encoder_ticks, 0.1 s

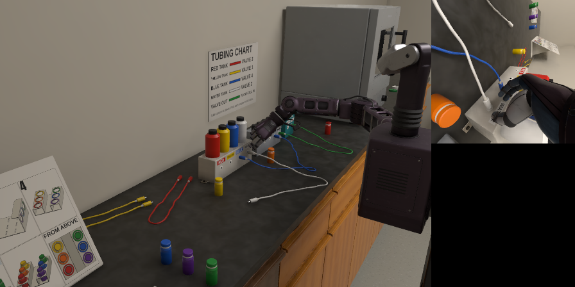R joints 90 59 -92 75 116 -49 -101, 616 -298 91, 65 -13 -75, -1 98 -17, 30, tips 13 18 104, 20 61 105, 5 61 105, -8 34 55, -18 32 50. Torso joints 704. Base. Camera -102 1035 653, 53 -77 -35, -83 -56 1
3071,2722,1005,2906,3367,1486,895,30,13,18,104,20,61,105,5,61,105,-8,34,55,-18,32,50,704,0,0,2048

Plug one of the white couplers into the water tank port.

3056,2715,1007,2898,3368,1495,885,16,14,33,101,19,54,104,5,54,103,-8,34,54,-18,33,49,704,0,0,2048
